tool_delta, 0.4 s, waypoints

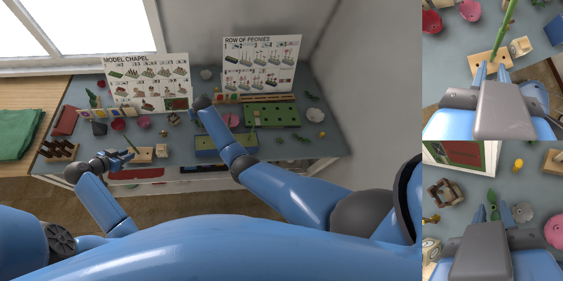R -79 759 571, -20 89 42, 90 0 44, 34. L -364 720 334, 31 71 63, 90 0 -44, 27. Base. Camera 817, 0 87 49, 100 0 0

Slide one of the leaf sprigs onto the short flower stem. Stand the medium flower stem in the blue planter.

R480499534 L515498546
